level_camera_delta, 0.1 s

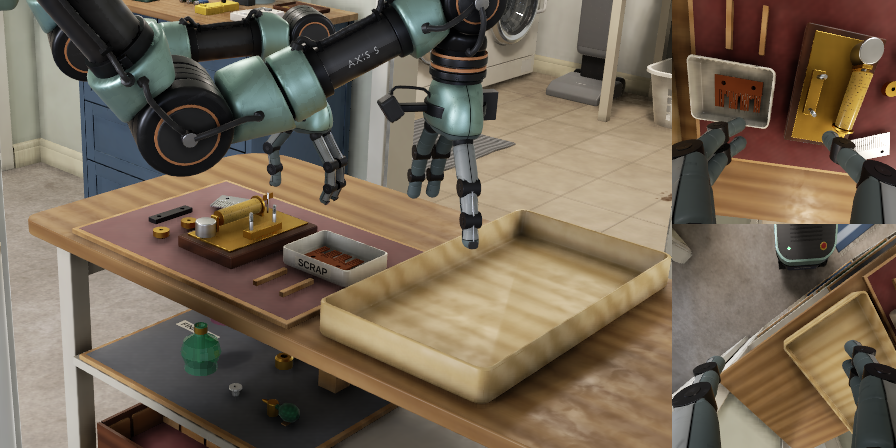R 138 436 1149, 0 100 0, -26 -1 97, 126, tips 0 -75 146, 12 74 147, -12 74 147. L -28 581 1610, 0 100 1, -83 0 56, 84, tips 0 51 146, 12 -50 147, -12 -50 147. Base. Camera 693, 1 37 93, 100 -4 0

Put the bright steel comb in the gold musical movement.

R500500499 L473501543499491500501t500501500i500499500m500499500 B500500500
